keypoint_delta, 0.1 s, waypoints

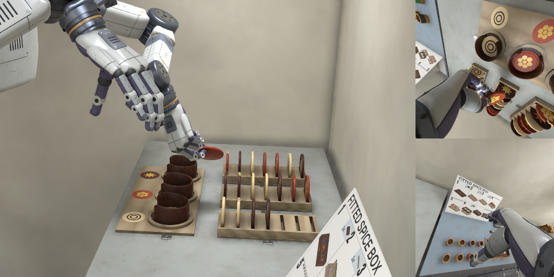R -123 294 937, 0 100 0, 90 0 -44, 96, tips 15 -12 123, 21 106 124, 4 106 125, -13 107 122, -28 104 102. L -8 546 1456, 69 56 46, 4 -67 74, 2, tips 14 -37 124, 24 -53 126, 6 -54 125, -10 -42 56, -22 -41 51. Base. Camera 1511, 1 33 94, 100 -2 0

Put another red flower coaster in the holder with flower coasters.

R500501500 L429535556547470439537470457t502485495i498508497m500506497r500500501l500500500 B500500500
